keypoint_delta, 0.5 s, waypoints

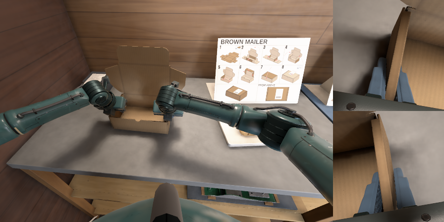R 11 452 462, 4 85 52, 100 1 -8, 18. L -210 447 490, 7 84 54, 99 -1 -11, 9. Base. Head 0 43. Camera 477, 0 68 73, 100 0 0

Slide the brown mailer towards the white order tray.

R501511499501498504501498504 L492516503507499500487499500 B500500500
